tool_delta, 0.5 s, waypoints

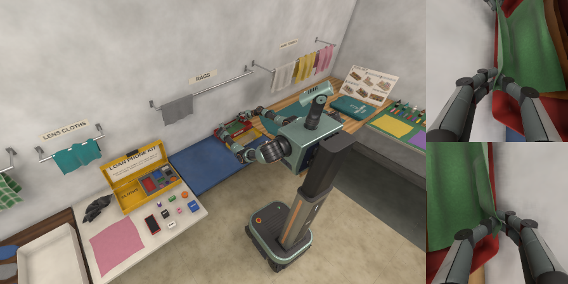R 196 1206 1589, -76 55 34, -36 -79 49, 0, tips 0 -6 146, 12 4 147, -12 5 148. L 51 1207 1462, 8 50 86, 36 79 -49, 0, tips 0 7 147, 12 -6 148, -12 -4 148. Base. Camera 2072, -2 69 73, 100 3 0

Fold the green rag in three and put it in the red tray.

R507480485515500506500t500513494i500490496m500489495 L509520487486500491500t500485493i500514494m500510495 B500500500
